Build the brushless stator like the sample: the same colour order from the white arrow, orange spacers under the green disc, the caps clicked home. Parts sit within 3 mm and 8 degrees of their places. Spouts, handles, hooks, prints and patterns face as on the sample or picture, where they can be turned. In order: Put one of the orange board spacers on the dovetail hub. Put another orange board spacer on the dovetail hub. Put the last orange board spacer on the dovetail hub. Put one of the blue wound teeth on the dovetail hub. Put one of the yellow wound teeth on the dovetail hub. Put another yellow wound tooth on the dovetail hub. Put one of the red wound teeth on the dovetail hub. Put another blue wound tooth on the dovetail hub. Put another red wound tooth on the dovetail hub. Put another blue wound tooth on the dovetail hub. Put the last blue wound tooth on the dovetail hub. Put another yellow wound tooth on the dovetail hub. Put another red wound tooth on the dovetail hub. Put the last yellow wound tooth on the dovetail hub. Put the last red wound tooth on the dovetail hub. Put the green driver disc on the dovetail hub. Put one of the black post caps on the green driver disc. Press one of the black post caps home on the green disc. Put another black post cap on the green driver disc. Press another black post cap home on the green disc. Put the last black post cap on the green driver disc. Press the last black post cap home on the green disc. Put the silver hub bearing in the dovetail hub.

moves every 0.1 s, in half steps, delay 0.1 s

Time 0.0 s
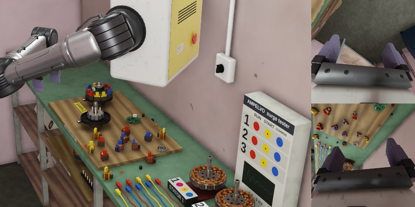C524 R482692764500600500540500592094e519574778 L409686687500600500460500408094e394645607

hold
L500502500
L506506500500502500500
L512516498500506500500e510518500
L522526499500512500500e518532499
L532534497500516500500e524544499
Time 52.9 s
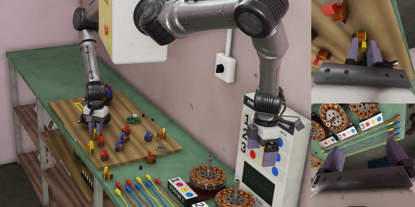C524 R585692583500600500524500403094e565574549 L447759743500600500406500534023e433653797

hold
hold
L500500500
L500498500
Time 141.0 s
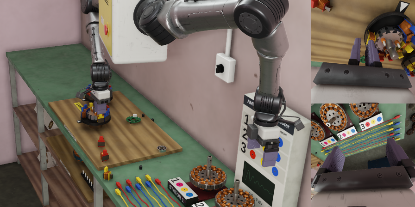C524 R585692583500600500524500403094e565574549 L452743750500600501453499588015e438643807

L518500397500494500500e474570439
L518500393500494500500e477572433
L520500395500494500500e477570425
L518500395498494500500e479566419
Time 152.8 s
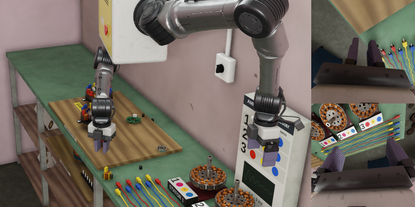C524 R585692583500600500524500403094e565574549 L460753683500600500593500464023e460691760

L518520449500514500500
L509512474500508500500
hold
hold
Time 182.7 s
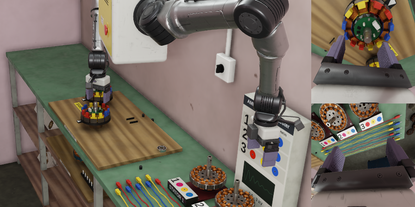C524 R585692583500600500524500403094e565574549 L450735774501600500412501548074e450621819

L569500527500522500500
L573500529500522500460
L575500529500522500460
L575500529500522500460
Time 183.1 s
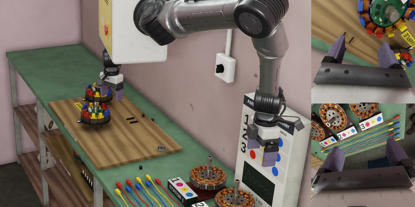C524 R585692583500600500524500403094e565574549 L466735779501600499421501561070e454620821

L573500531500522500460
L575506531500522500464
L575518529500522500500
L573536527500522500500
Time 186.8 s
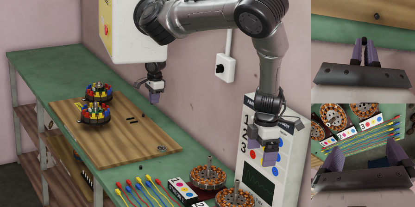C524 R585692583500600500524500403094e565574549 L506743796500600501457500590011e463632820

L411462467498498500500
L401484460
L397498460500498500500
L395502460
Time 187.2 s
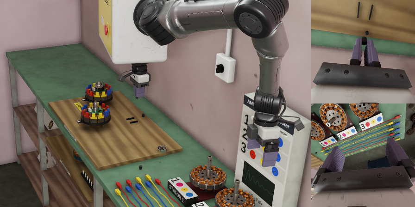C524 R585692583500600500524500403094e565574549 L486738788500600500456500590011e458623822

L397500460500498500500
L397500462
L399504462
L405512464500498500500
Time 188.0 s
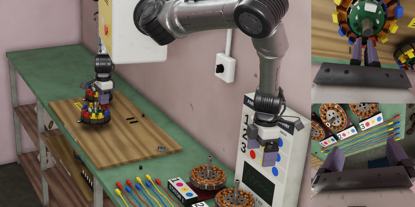C524 R585692583500600500524500403094e565574549 L452742775500600500454500589011e449626818

hold
hold
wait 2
L500502500
L500504500498500500500
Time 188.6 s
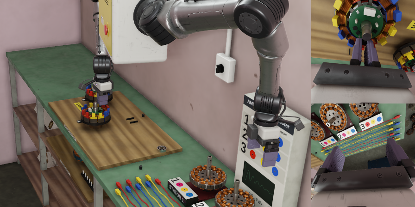C524 R585692583500600500524500403094e565574549 L451742775500600500454500589011e449626818

L500506500
L500508500
L500508500
L500508500
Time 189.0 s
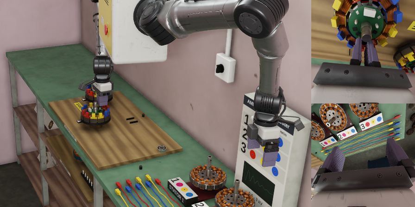C524 R585692583500600500524500403094e565574549 L451743775500600499454501589011e449628818

L500510500
L500510500
hold
hold
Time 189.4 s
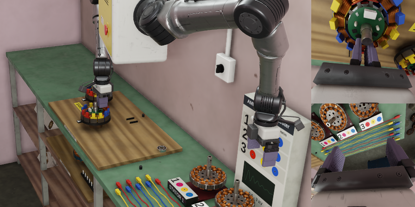C524 R585692583500600500524500403094e565574549 L451745775500600499454501589011e448629817

hold
L500500500500500500510
L500500500500500500507
hold
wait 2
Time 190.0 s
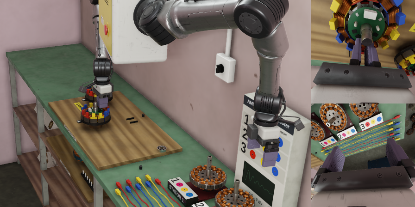C524 R585692583500600500524500403094e565574549 L451745775500600499454501589018e448629817

hold
L500496500
L500490500
L500490500500500500483
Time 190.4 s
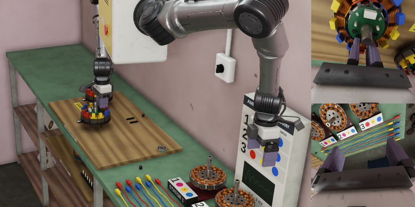C524 R585692583500600500524500403094e565574549 L451744775500600499454501589018e449628817

hold
hold
hold
L500502500
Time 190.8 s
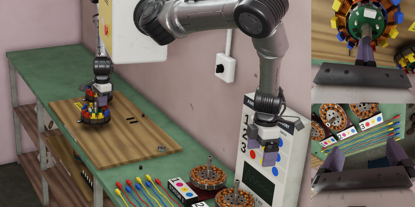C524 R585692583500600500524500403094e565574549 L451744775500600499454501589000e449628818

L500508500
L500514500
L500516500
L500518500
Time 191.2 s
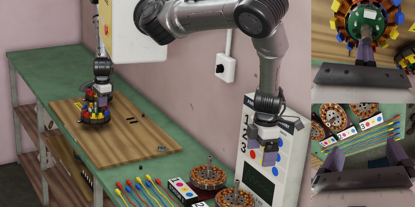C524 R585692583500600500524500403094e565574549 L451745775500600499454501589000e448628817

hold
hold
L500508500
L500498500502500500517
L500496500
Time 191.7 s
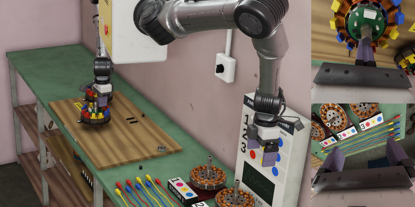C524 R585692583500600500524500403094e565574549 L451745775500600499454501589000e449628817

hold
hold
hold
hold
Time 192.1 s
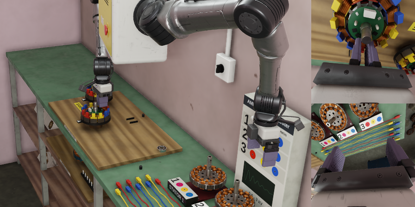C524 R585692583500600500524500403094e565574549 L451744775500600499454500589017e449628817

hold
L500504500
L500506500
L500506500
L500504500
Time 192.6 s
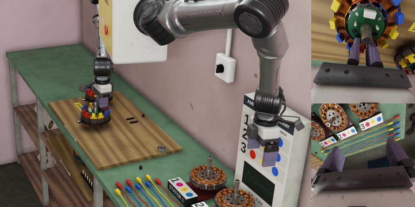C524 R585692583500600500524500403094e565574549 L451745775500600500454500589017e448629817

hold
L500502500
L500502500500500500483
hold
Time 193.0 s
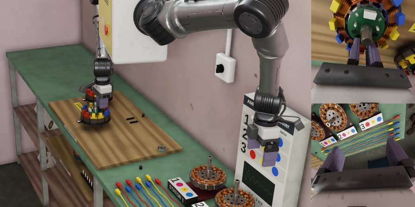C524 R585692583500600500524500403094e565574549 L451746775500600500454500589017e448629817

hold
hold
hold
hold
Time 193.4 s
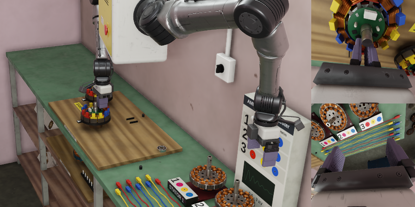C524 R585692583500600500524500403094e565574549 L451746775500600499454500589010e448629817

hold
hold
L500498500
hold
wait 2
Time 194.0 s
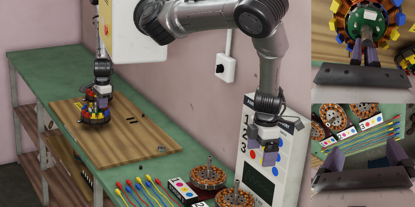C524 R585692583500600500524500403094e565574549 L451746775500600500454500589010e448629817

hold
hold
hold
L500498500500500500510
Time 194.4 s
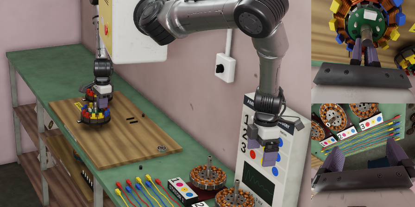C524 R585692583500600500524500403094e565574549 L451746775500600500454500589010e448629817

L500498500500500500507
hold
hold
L500494500
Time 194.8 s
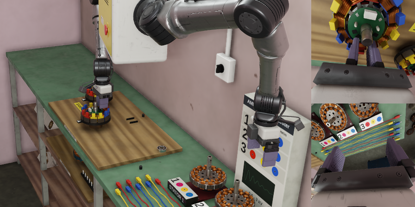C524 R585692583500600500524500403094e565574549 L451745775500600500454500589017e448629817

L500482500
L500468500
L500452502
L504450496
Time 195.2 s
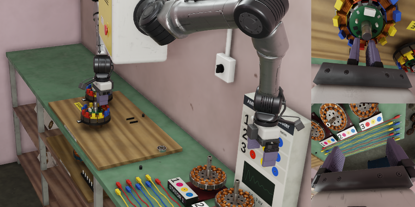C524 R585692583500600500524500403094e565574549 L451739775500600500454500589017e450624819

L509460486500504500500
L517478469500512500500
L528492449500520500500
L537500433500524500500
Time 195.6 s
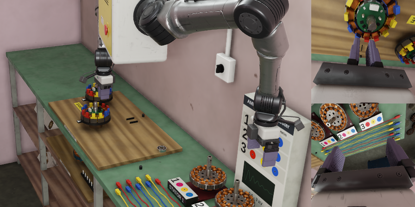C524 R585692583500600500524500403094e565574549 L455733769500600500462500592017e451623820

L541500426500526500500e493556482
L543500424500526500508
L545500422500528500500
L541500422500528500500
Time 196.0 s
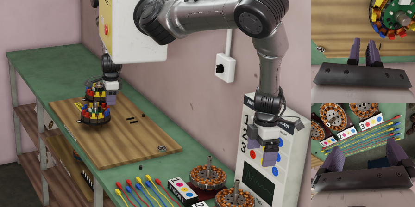C524 R585692583500600500524500403094e565574549 L464733752500600500481500598017e449636815

L543500424500528500500
L543500424500528500500
L543500424500528500500
L543506422498526500500
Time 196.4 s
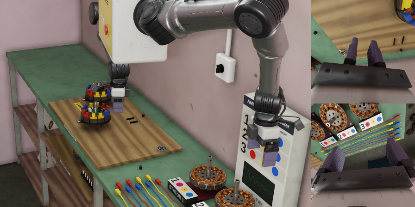C524 R585692583500600500524500403094e565574549 L473733736500600500502500600025e449653806

L543516424498526500500
L543532424500528500500e530586437
L541550424500528500500e537584433
L545560422500528500500e541580428
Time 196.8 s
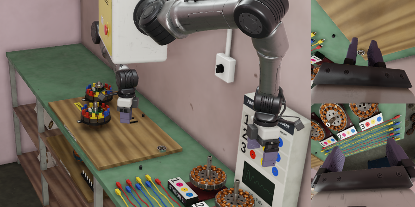C524 R585692583500600500524500403094e565574549 L482740719500600500523500597025e454671793

L543562422500528500500e543572426
L543562424500526500500e547564426
L541564424500526500500e551556426
L541562426500526500500
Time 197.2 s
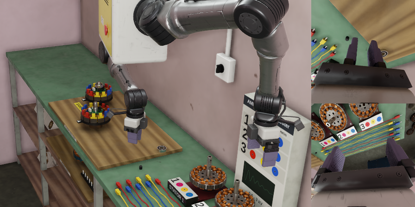C524 R585692583500600500524500403094e565574549 L491753702500600500542500591025e464685776

L539560429500526500500
L532552443498522500500
L522538461498514500500
L511522480500506500500
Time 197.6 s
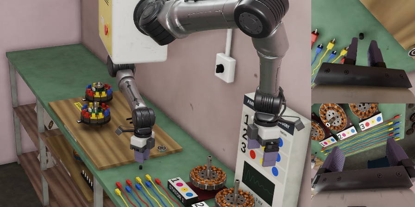C524 R585692583500600500524500403094e565574549 L498765690500600500556500583025e473692763

L502508492500502500500
hold
hold
L500508502
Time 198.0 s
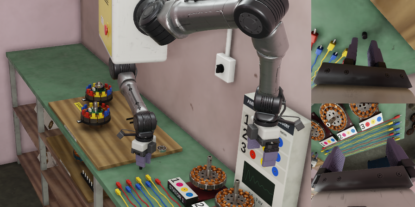C524 R585692583500600500524500403094e565574549 L499766689500600500556500583025e473692762

L500518502
L500522502
L500520502
hold
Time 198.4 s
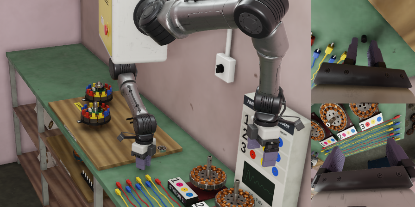C524 R585692583500600500524500403094e565574549 L499770689500600500556500583025e474693761

hold
L500500500
L500500500500500500475
hold
hold
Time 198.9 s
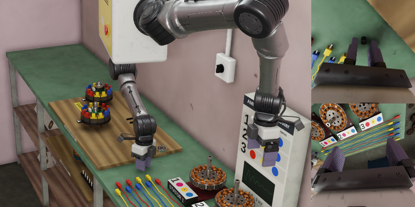C524 R585692583500600500524500403094e565574549 L499770689500600500556500583024e474693761

hold
hold
hold
L500490500
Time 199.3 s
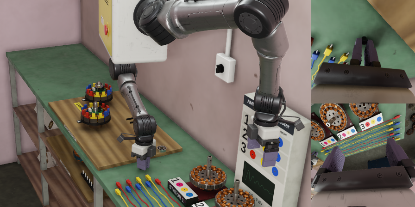C524 R585692583500600500524500403094e565574549 L499770689500600500556500583010e474693761

L500474500
L500446500
L500418500e501492524
L498400506500502500500
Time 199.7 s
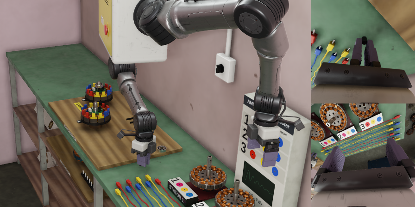C524 R585692583500600500524500403094e565574549 L499762689500600500556500583010e473692764

L491394516
L475408533500506500500
L460434554502512500500
L449460572502514500500
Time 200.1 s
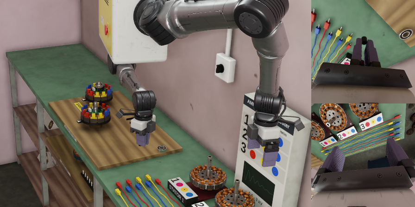C524 R585692583500600500524500403094e565574549 L495741694500600499559501580010e470687774

L443484580500514500500e473448583
L439498584500516500500e475440585
L441502584500516500500
L441500582500516500500
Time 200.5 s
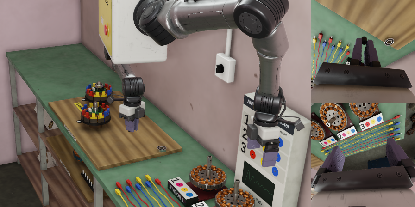C524 R585692583500600500524500403094e564574549 L483738711500600500568500573010e464675792

L441500582500516500500
L441500584500516500500
L441500582500516500500
L441500582500516500500
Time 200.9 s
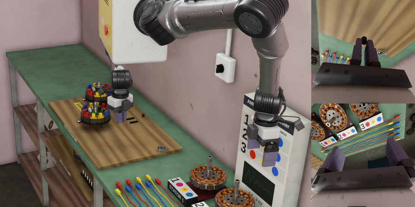C524 R585692583500600500524500403094e565574549 L470738729500600500576500565010e458658805

L443500582500516500500
L441500582500516500500
L443502582500514500500
L443506580500514500500
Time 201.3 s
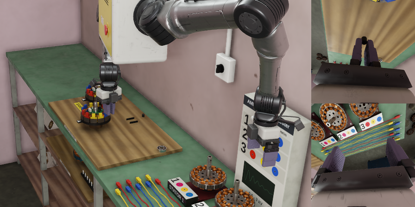C524 R585692583500600500524500403094e565574549 L458738747500600499583500555010e455642814

L445512576502514500500
L456516562502512500500
L470518541500508500500
L485516523500504502500
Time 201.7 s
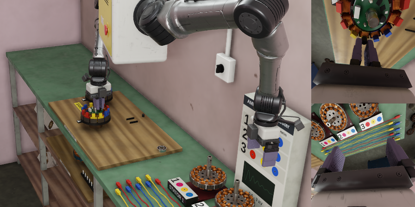C524 R585692583500600500524500403094e565574549 L447740762500600500588500547010e453634817

L494508510
L500502502500500500500
L500500500
hold
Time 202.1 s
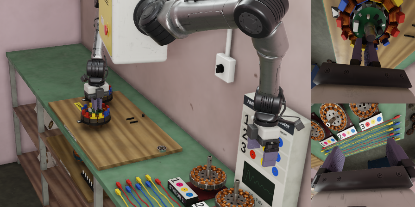C524 R585692583500600500524500403094e565574549 L446742764500600500589500546010e453634817

hold
L500502500e508506500
L500506500
L502508500
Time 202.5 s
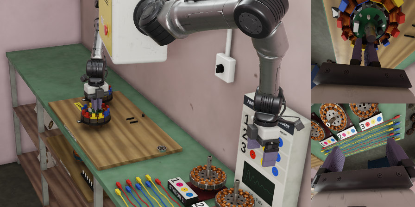C524 R585692583500600500524500403094e564574549 L446743764500600500589500546010e454635817

L498508500
L500508500
L500508498
L500508498
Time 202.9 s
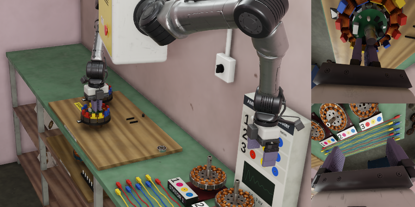C524 R585692583500600500524500403094e564574549 L446744764500600500589500546010e454636817

L500506500
hold
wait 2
L500500500500500500510
L500500500500500500507
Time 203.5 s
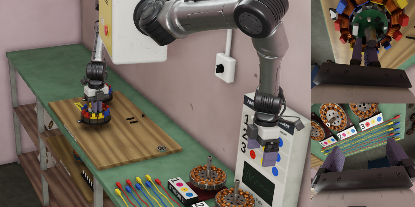C524 R585692583500600500524500403094e564574549 L446745764500600500589500546010e454637816

hold
hold
hold
hold
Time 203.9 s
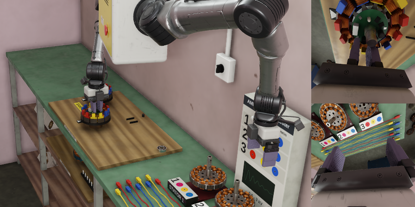C524 R585692583500600500524500403094e564574549 L446745764500600500589500546017e454637816

L500496500
L500492500
L500492500500500500483
L500496500
L500498500
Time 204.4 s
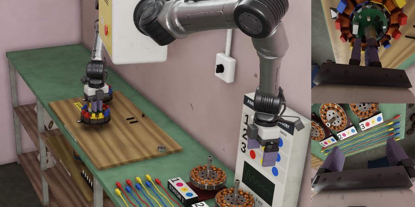C524 R585692583500600500524500403094e564574549 L446744764500600500589500546004e454636817

hold
L500502500
L500510500
L500514498
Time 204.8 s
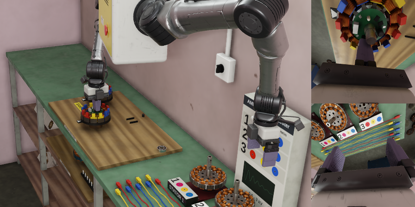C524 R585692583500600500524500403094e564574549 L446744764500600500589500546000e454636817

L500516498
L500520498
hold
hold
